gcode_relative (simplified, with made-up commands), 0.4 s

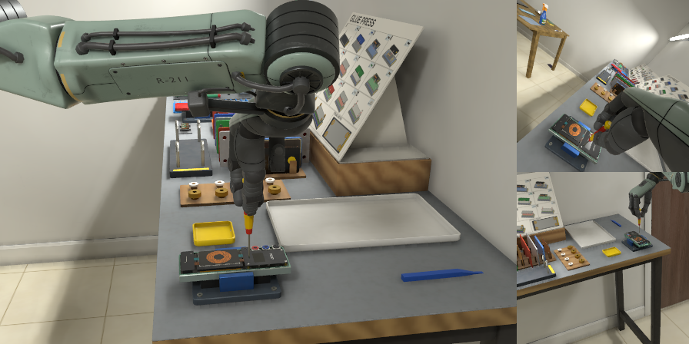R 573 -228 146, 1 11 -99, 36 93 11, 1, tips 21 45 149, 31 66 150, 8 63 149, -14 50 71. Base. Camera 245 -787 425, 49 80 -35, 85 -52 0

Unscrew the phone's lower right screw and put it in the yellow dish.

G91 G1 X-2.7 Y1.4 Z3.3 A0.1 B-0.2 C-31.1 S0.0
M100 (ring) 0.0 0.0 -0.9
